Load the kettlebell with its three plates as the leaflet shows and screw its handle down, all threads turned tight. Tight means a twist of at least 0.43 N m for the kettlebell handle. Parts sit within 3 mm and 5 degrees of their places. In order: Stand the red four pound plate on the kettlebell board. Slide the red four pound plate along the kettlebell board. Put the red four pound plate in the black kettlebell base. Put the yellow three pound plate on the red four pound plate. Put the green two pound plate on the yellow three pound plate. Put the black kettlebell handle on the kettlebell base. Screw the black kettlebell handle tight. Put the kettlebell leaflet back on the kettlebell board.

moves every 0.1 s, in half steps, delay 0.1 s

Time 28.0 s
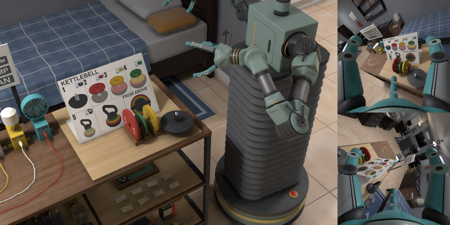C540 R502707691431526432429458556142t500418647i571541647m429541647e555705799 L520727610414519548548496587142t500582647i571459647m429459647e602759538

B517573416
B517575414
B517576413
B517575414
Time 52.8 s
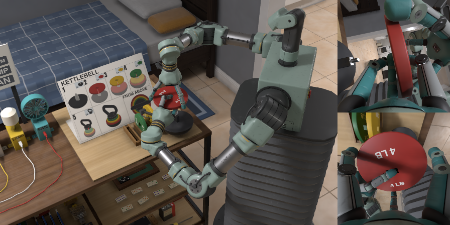C540 R493784618500600500600500510142t500413644i574542645m424544643e536739672 L494787617538486592463407501008t500511643i494489643m511501635e521807513

Ri496498501m504497502
Rt500499499i496497500m505497501
Rt500506502i495497502m505497502
Rt500517506i481489506m519489506 L506490501
Rt500529508i464480506m536479507
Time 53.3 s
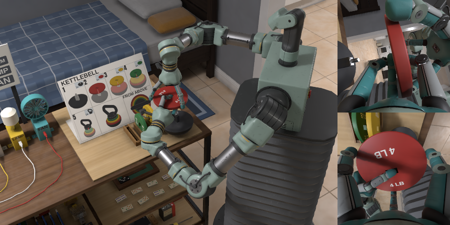C540 R493784618500600500600500510142t500413643i570540646m429541646e536739672 L494787617538486592463407501008t500511643i494489643m511501635e521807513

Rt500537507i450471502m550471503
Rt500536507
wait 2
L504494500t500489494i485514487m507507493
Lt500499500i499500500m501500500
Lt500502500i501500500m499499500
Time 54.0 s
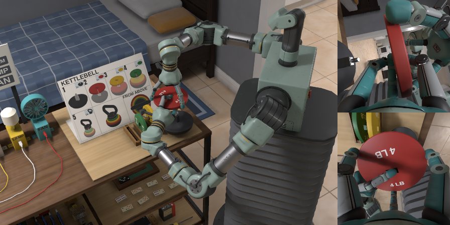C540 R493784618499600500600501510142t500415645i568539647m431540647e536739672 L494787617538486592462407501008t500512643i494488643m511500635e521807513

Lt500503500i502501499m497500500
L506494501t500504500i502503498m496501500
L506496501498500500500t500510501i509499499m483497506
Rm550473503 Lt500520503i522497501m465488511
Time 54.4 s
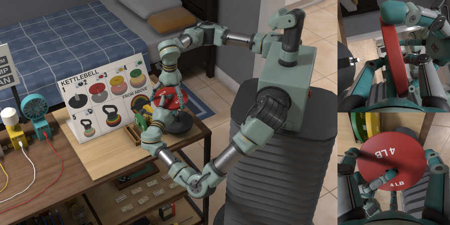C540 R493785618500600500600500510142t500415645i567539647m430540647e536739672 L494787617538485591463407500015t500515643i498482645m512495634e521807513

Lt500517503i522496502m455484512
Lt500509502i520503502m452484510
Lt500500501i511504501m461491504
Rt500524502m546475501 Li506503500m473498501
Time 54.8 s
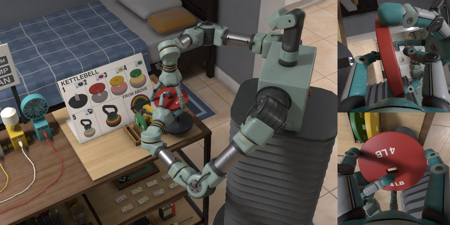C540 R494785618501600500600499510131t500430649i566534649m434536648e536739672 L494787617538486591463407501047t500533646i520479646m477476645e521807513

Rt500520497i469484484m531482485 Li498515499m499507501
Rt500535486i472485476m529483476 Li494517498m514509501
Rt500483497i505503501m495503500 Li493516498m518509501
Rt500472499i508505508m493504507 Li498508499m513505500
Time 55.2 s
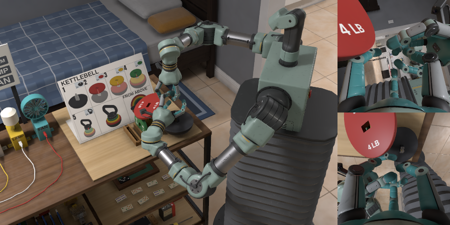C540 R493784618500600500600500510018t500468647i507504638m491505639e536739672 L494786617538485591462407500057t500531647i528481647m460480647e521807513

Rt500476502i510507510m491506509 Li501501500
Rt500500499i500501503m500500503 L502496500500500500500i502498501
Rt500503500i497498501m503498501
Ri496498500m504498500
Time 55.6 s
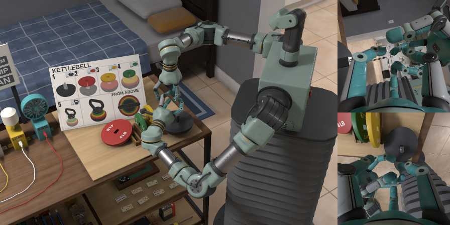C540 R493784618500600500600500510045t500446647i516509646m484509646e536739672 L494787617538486592463407501046t500531647i526486646m472484647e520806513

Rt500503500i495497500m505497500 Li500499500
Ri495497500m505497500 L504498502
Rt500504500i495497500m505497500
Rt500505500i495497500m505497500
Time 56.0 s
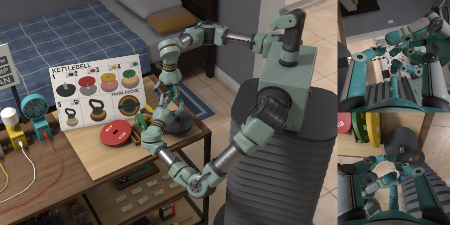C540 R493784618500600500600500510035t500450647i511507647m488507647e536739672 L494786617538485591462407501046t500531647i527485647m473484647e520806513

Rt500505500i495497500m505497500
Rt500505499i495497499m505497499
Rt500505499i496498499m504498499
Rt500505500
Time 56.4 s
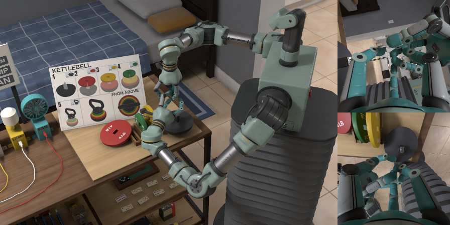C540 R493784618500600500600500510025t500455647i507504648m493504648e536739672 L494786617538485591462407501046t500531647i527485647m473484647e521807513

Rt500504500
Rt500504500
Rt500505500
Rt500505500
